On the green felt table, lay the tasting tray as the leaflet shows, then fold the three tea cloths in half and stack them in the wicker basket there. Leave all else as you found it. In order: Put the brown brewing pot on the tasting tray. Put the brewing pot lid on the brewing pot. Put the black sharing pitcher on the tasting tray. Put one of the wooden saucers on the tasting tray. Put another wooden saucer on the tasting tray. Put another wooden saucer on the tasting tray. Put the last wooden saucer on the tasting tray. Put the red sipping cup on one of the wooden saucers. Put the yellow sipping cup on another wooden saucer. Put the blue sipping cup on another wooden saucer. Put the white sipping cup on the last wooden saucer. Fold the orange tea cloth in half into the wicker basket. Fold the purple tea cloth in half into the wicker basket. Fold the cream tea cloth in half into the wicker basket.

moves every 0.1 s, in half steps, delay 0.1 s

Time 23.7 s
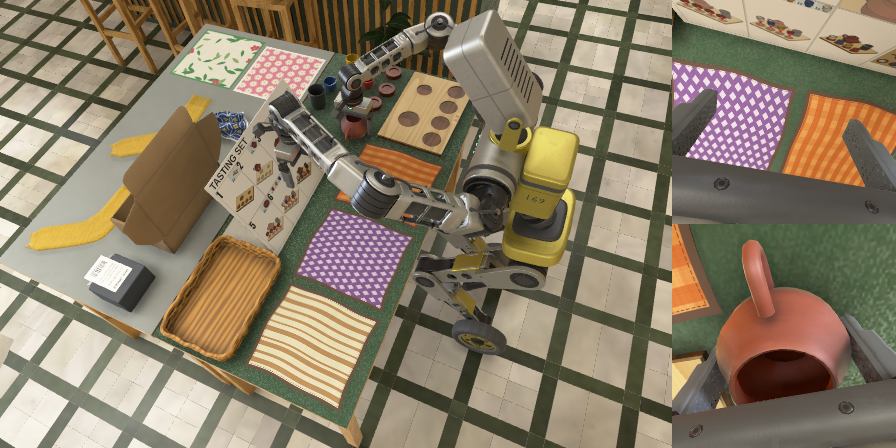C558 R488793519500600500409500541092e553728548 L453747442500600500540500592110e501704390

R511464501
R513466500
R517468502
R531482505e526482518
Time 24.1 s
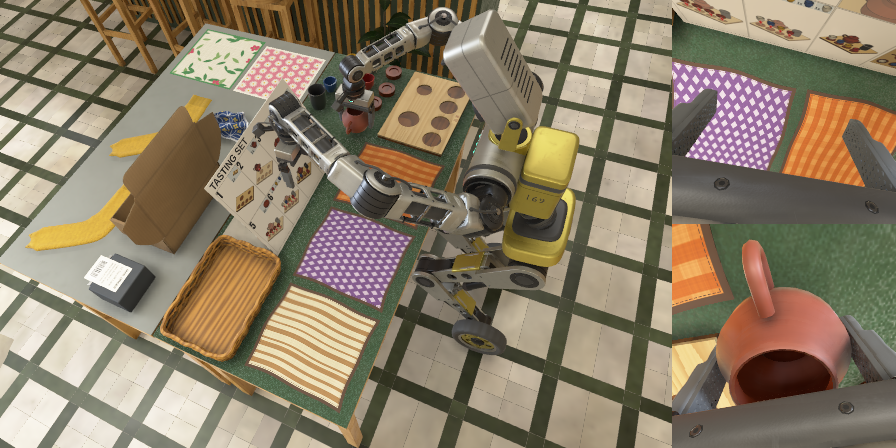C558 R490786519500600500409500541092e556724550 L453747442500600500540500592110e501704390

R550492508500502500500e539482529
R559498508e547490536
R559498508500502500500e546494533
R558500510500502500500e547494531
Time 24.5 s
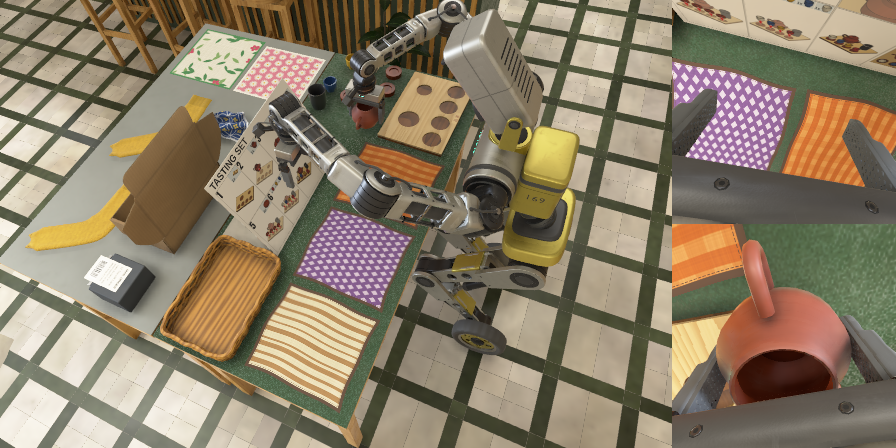C558 R502785521500600500409500542092e565722556 L453747442500600500540500592110e501704389

R558500510500502500500e548494530
R560500511
R560500511498502499500
R558500510498504499500
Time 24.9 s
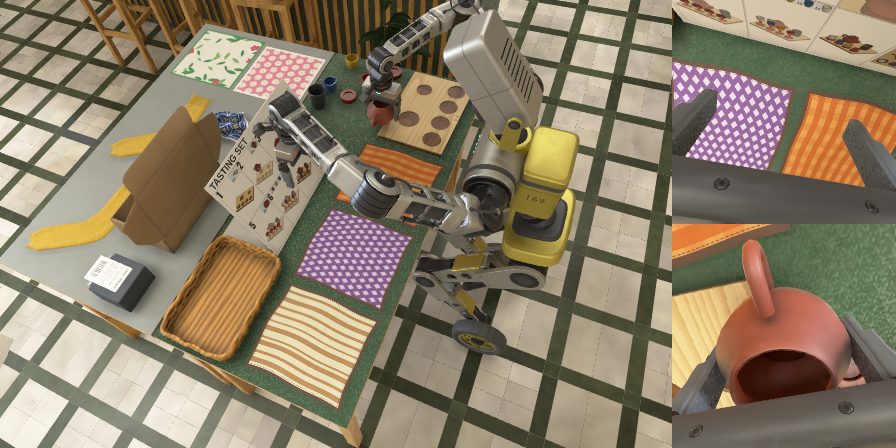C558 R513785523499600500410499543092e575721563 L453747442500600500540500592110e501704389

R559500508
R559498508501502498500
R556500509
R541508508
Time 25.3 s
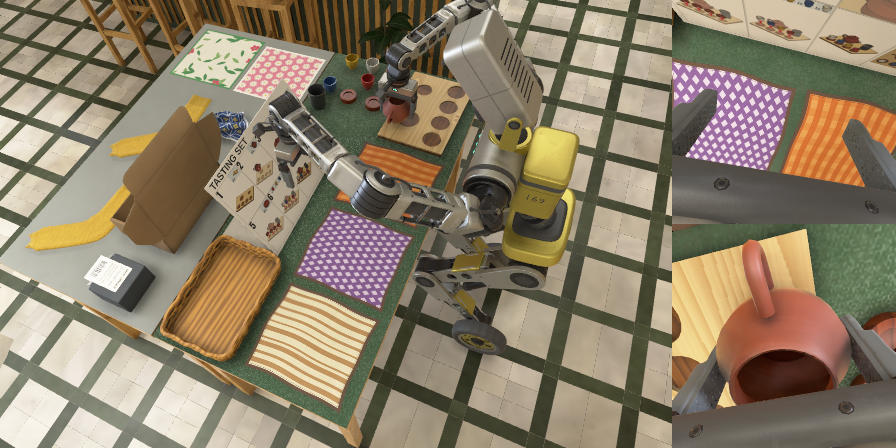C558 R525785525500600500411500545092e585723567 L453747442500600500540500592110e501704389

R525516504e520506508
R517522502e513504505
R515520501
R511512501
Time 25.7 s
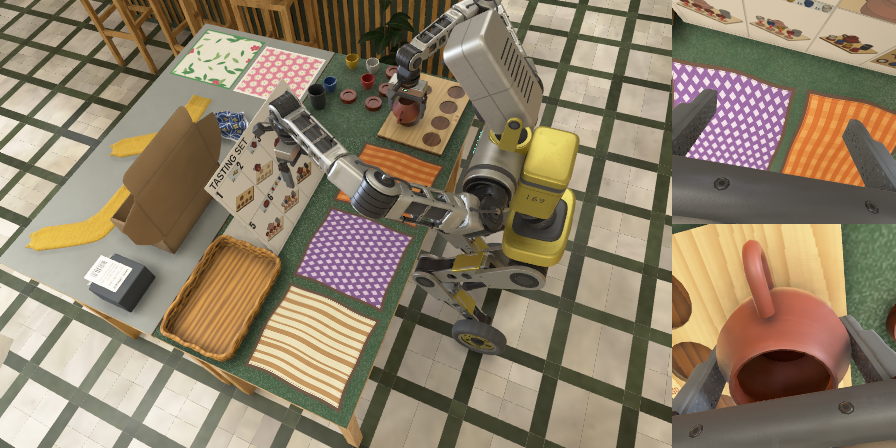C558 R531789526500600500411500545092e589724569 L453747442500600500540500592110e501705390

hold
hold
hold
R500504500
R500508500
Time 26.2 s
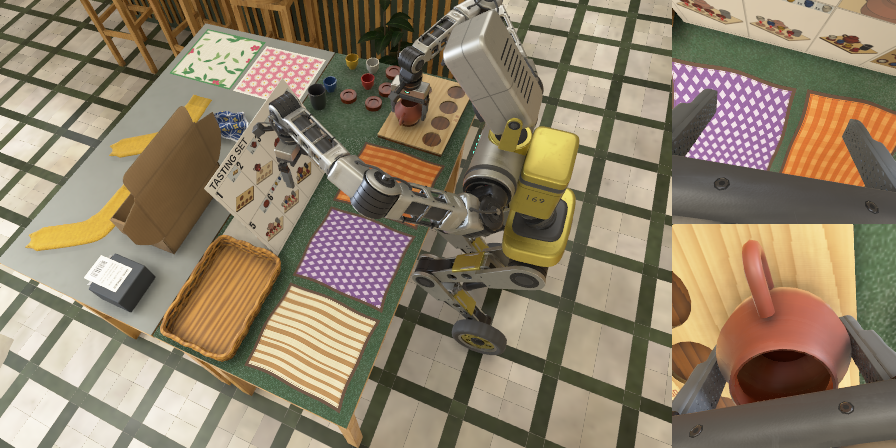C558 R532790526500600500411500545092e589725569 L453747442500600500540500592110e501704390

R500510500
R499508502
R500508500
R500508500
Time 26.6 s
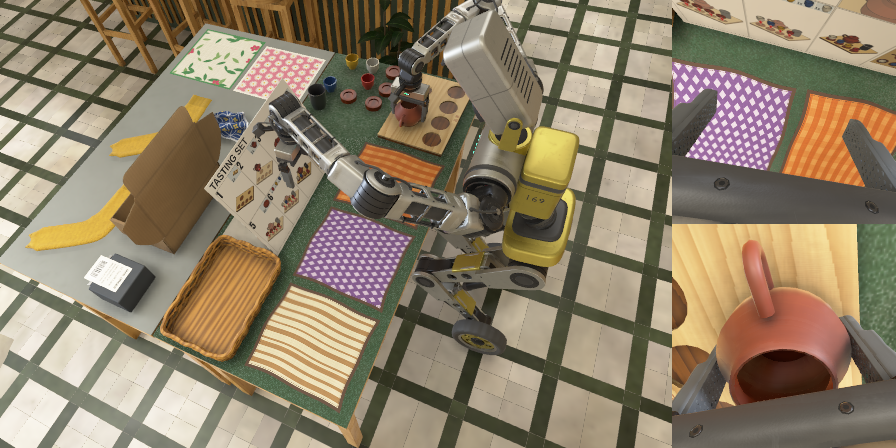C558 R532792527500600500411500545092e589726569 L453747442500600500540500592110e501704390

R500506500
hold
hold
R500502500499502502518
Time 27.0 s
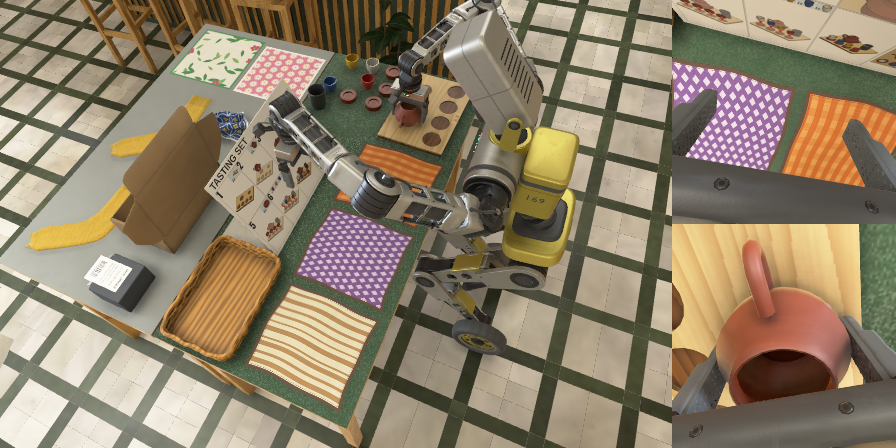C558 R532793526500600500411500545092e589726569 L453747442500600500540500592110e501704390

hold
R500502500500500500500
hold
hold
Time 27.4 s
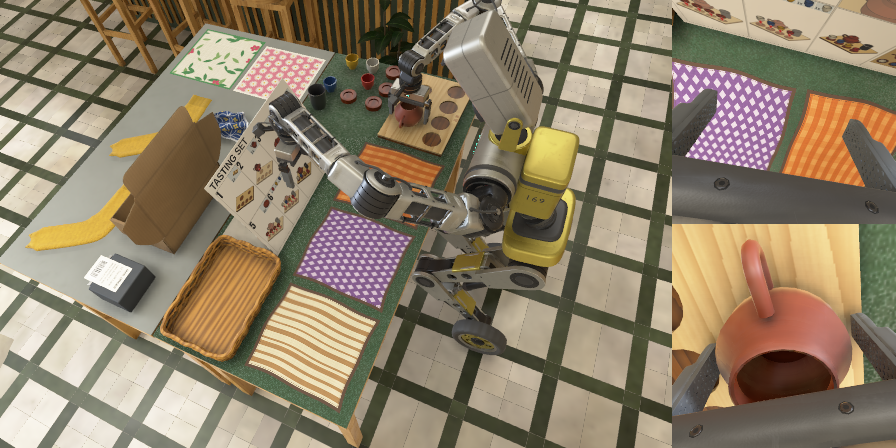C558 R532793526500600500411500546110e589726569 L453747442500600500540500592110e501704390

hold
R500486500
R500462500
R500446500
R500442500
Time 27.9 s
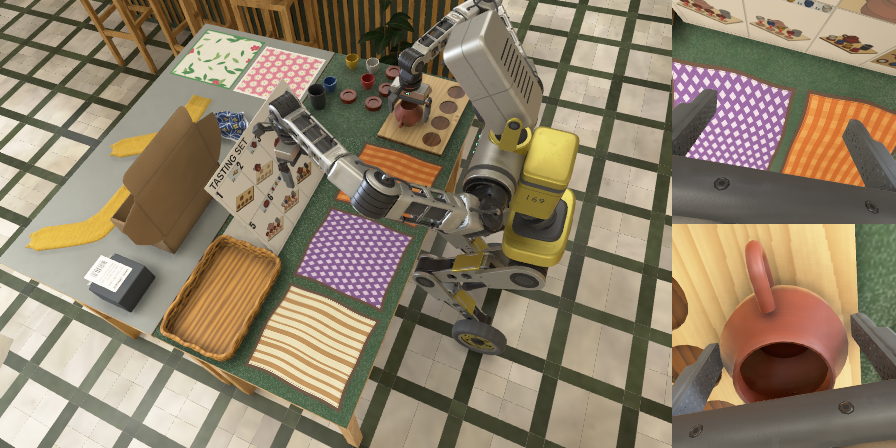C558 R532786526500600500411500546110e590724569 L453747442500600500540500592110e501704390

R500442500e508472493
R500442500
R500454500
hold
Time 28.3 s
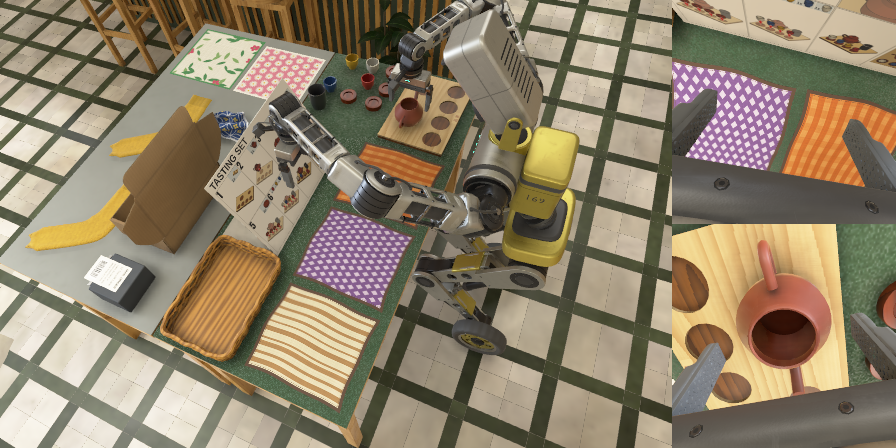C558 R532776526500600500411500546110e591719568 L453747442500600500540500592110e501704390

R500496500
hold
hold
R484490501499508502495
R469480499495516504500
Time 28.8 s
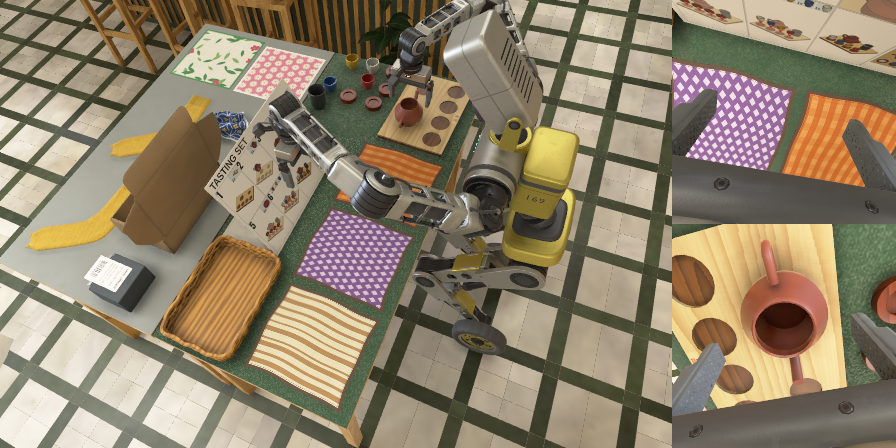C558 R531773527500600500412500548105e591719567 L453747442500600500540500592110e501704389

R460474499494520503495
R457478500494520503500
R441490501494524508494
R423502500494528511500
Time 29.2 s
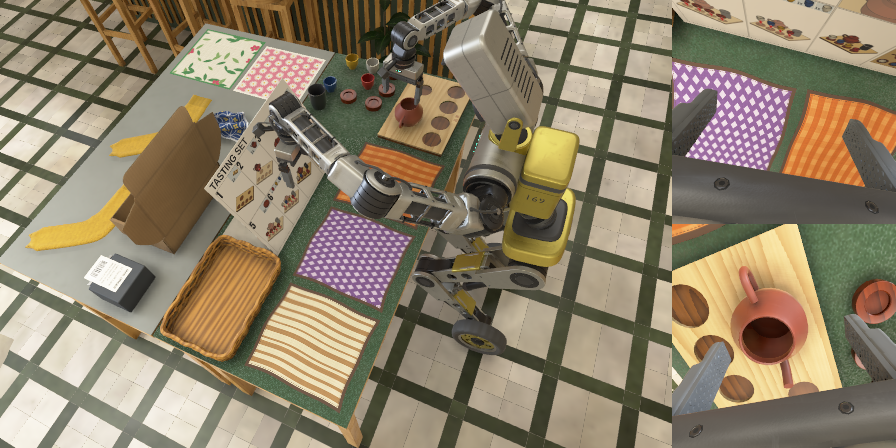C558 R523769526496600496419500559093e586717565 L453747442500600500540500592110e501704389

R413508502494530511494e454494480
R410510503493530512500e454498480
R412510504493530512494e454502480
R412508504492530511500e453506478
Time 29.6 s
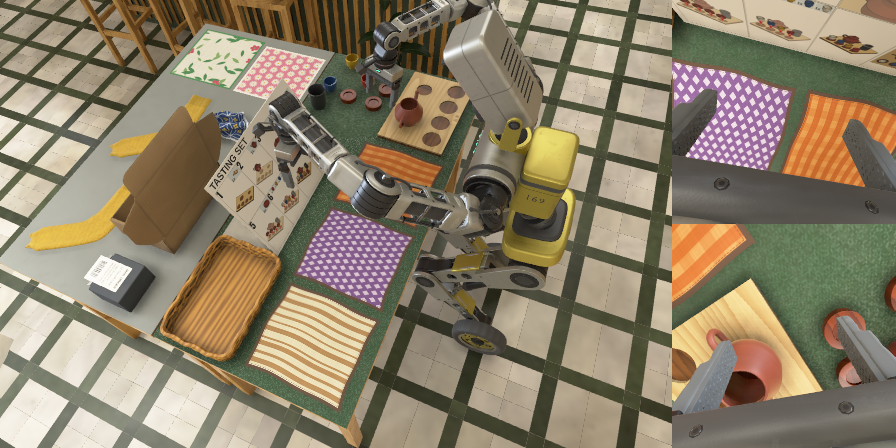C558 R504771527487599493434497575081e575717561 L453747442500600500540500592110e501704389

R410508503493530512494e454506476
R410508503493528512500e452510475
R412508504493528512494e451510472
R412508504493530512500e453512469
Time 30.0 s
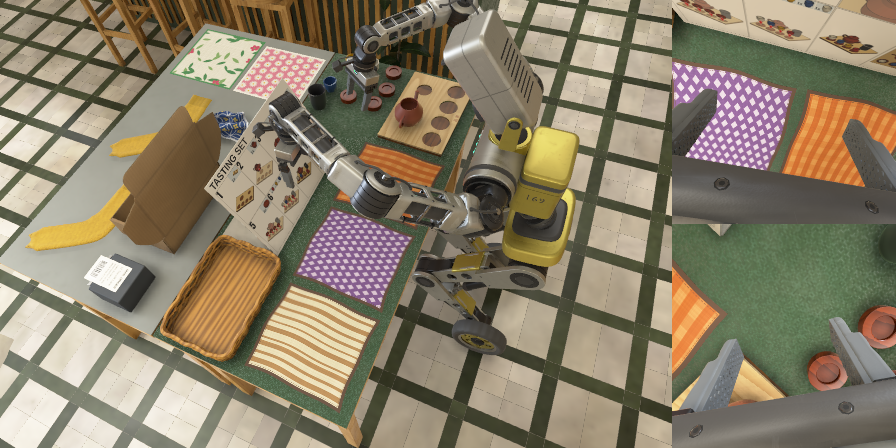C558 R485773527478597491452497588069e565719555 L453746442500600500540500592110e501704389

R412508504493530512494e451514465
R412508504493530512500e448520461
R412508504493530512494e446522456
R415510503493528512500e450522453
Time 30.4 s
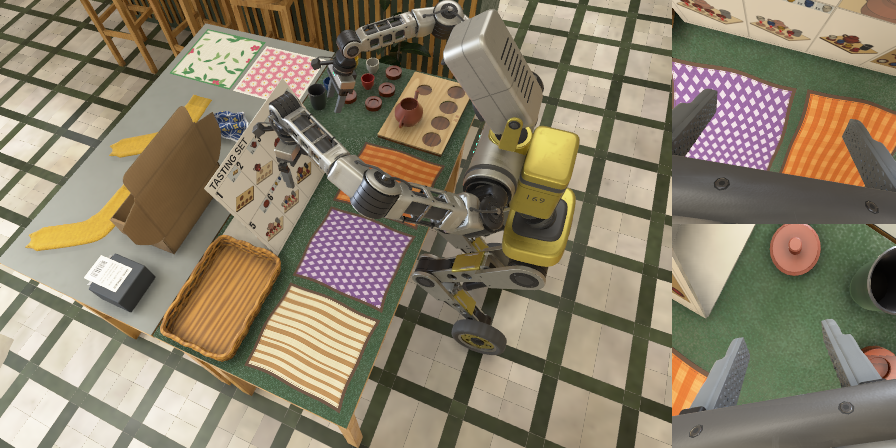C558 R467774528468594493473498596057e553723547 L453747442500600500540500592110e501704389

R437516503495518509494
R462526500
R473532499501500503494
R474532498502500501500
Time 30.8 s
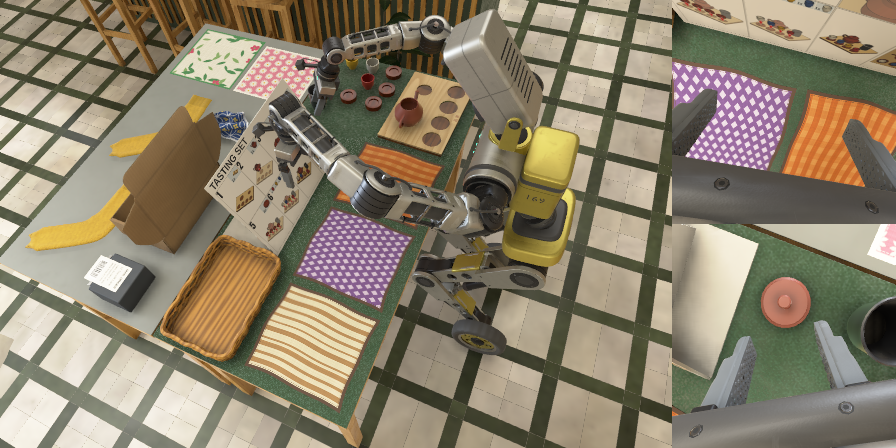C558 R455779528463593494483500599045e546728540 L453747442500600500540500592110e501704389

R474530498500500500494
R477528497500500500500
R485518499500500500494
hold
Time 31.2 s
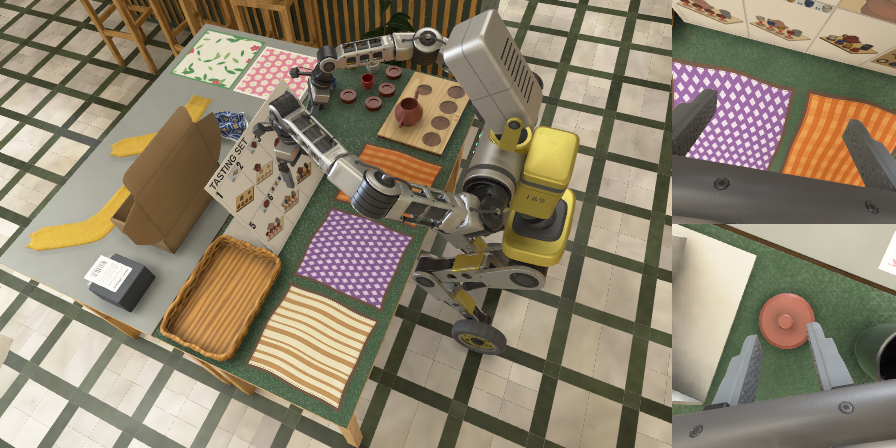C558 R450785528463593494483500599033e542733535 L453747442500600500540500592110e501704389

R500500500
hold
hold
hold
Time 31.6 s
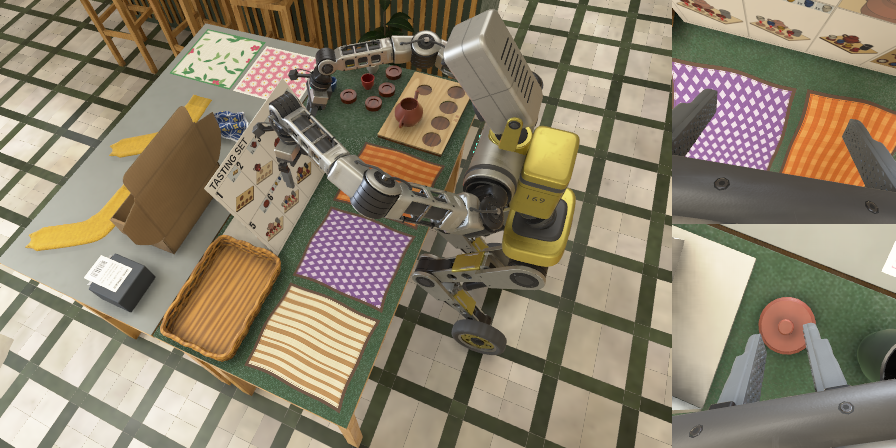C558 R450785528463593494483500599034e542733535 L453747442500600500540500592110e501704389

R497508501
R494518499
R492522498
R492520498
R492520498
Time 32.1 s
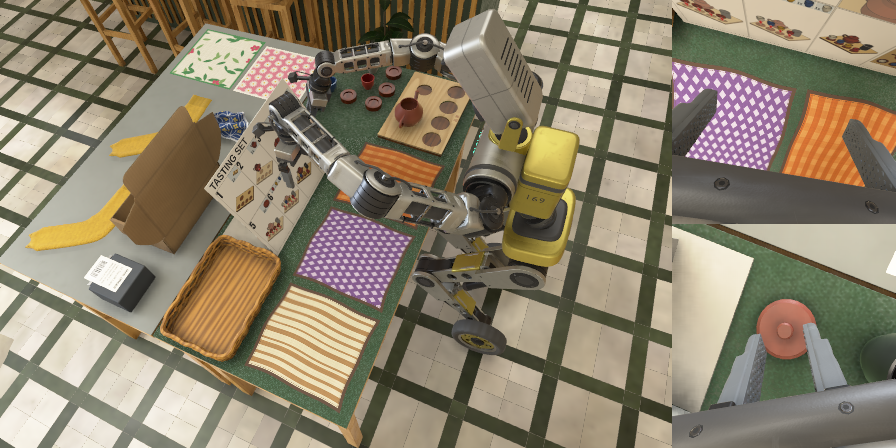C558 R448788528463593494483500599034e541736533 L453747442500600500540500592110e501704389

R492522498
R491520500
R494520499
R496512500
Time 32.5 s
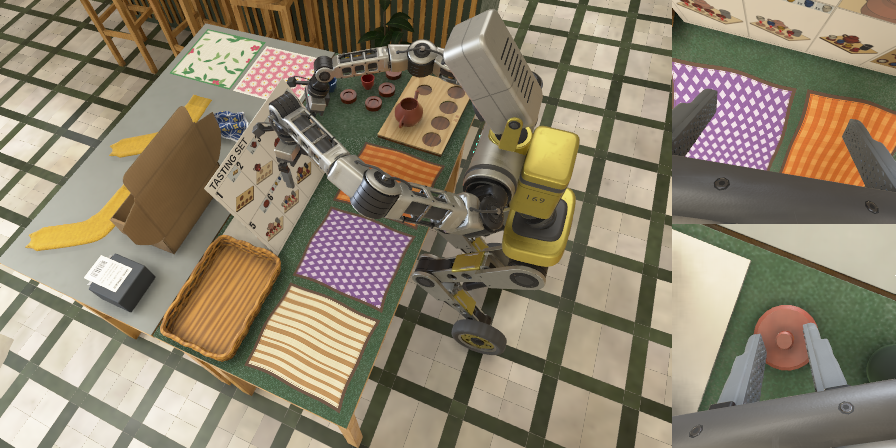C558 R447794527463593494483500599034e539739530 L453747442500600500540500592110e501704389

hold
R500500500
hold
R500500500500502500496
hold
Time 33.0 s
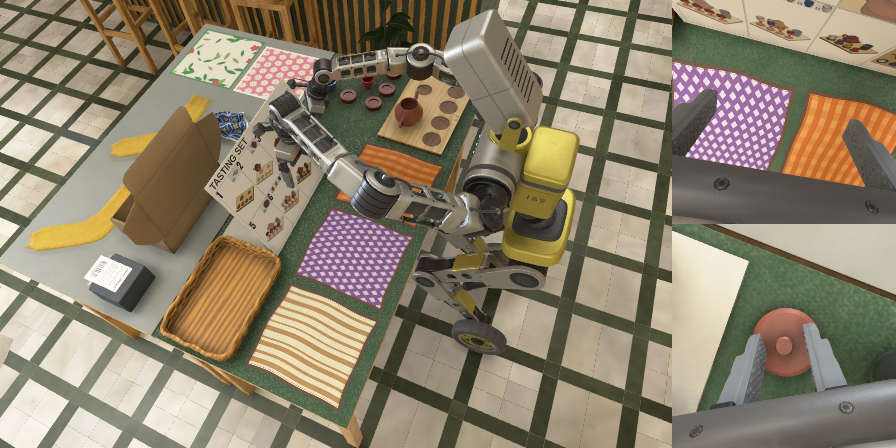C558 R446794527463593494483500599034e539740530 L453747442500600500540500592110e501704389

R500500500500500500496
hold
R500500500500500500496
hold
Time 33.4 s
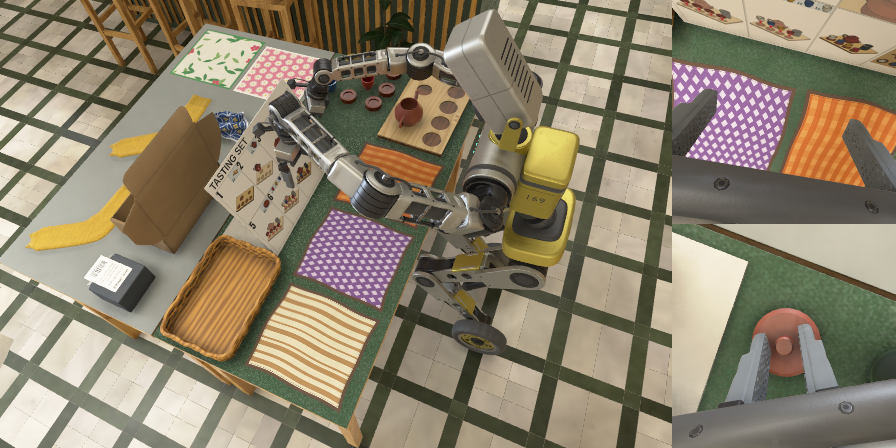C558 R446794527463593494484500599021e539740530 L453747442500600500540500592110e501704389

R500500500500500500496
hold
R500500500500500500496
hold
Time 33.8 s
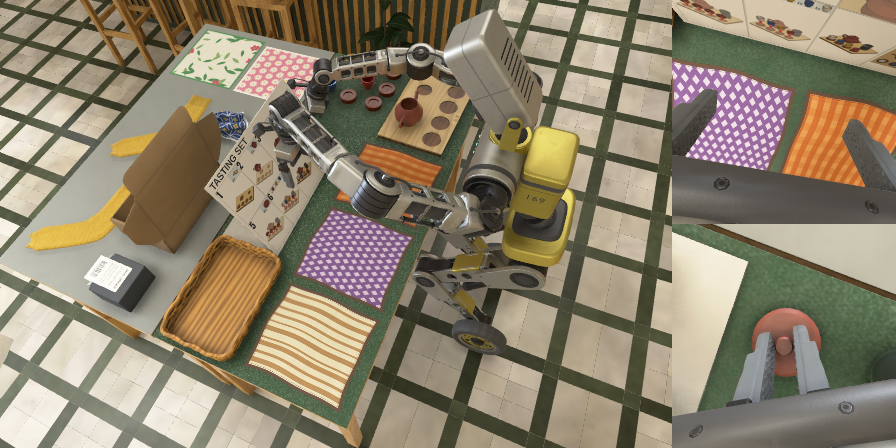C558 R446794527463593494484500599015e539740530 L453747442500600500540500592110e501704389

R500500500500500500496
hold
R500500500500500500496
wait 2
R502494501
R504486500500500500505
R504480500
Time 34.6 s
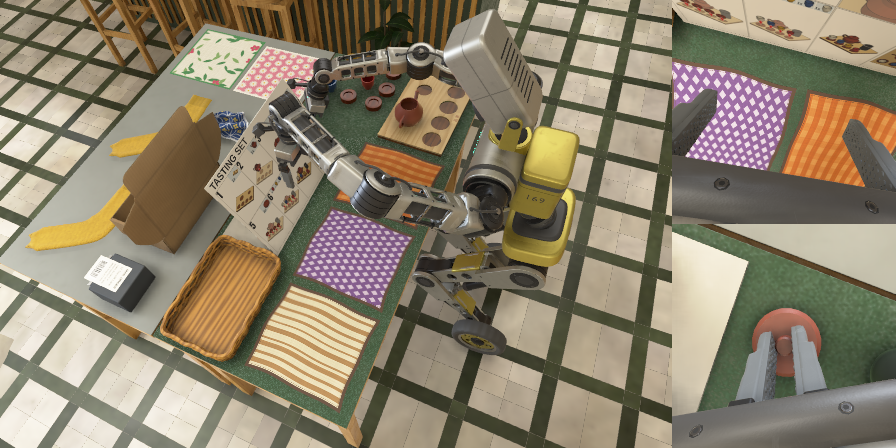C558 R447793527463593494484500599015e539739531 L453747442500600500540500592110e501704389

R505480503
R512474502
R521466502e519466528
R525458504e522458527
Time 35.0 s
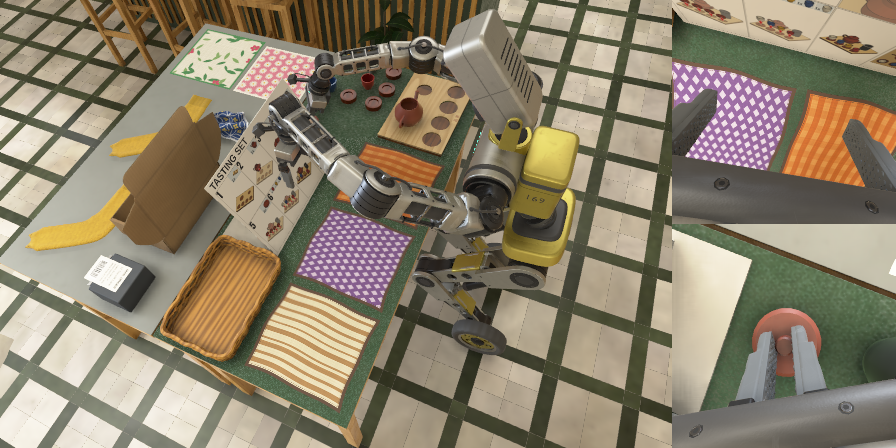C558 R449787528463593494484500599015e542734535 L453747442500600500540500592110e501704389

R525460504e523466526
R526460502
R528462503
R535464503
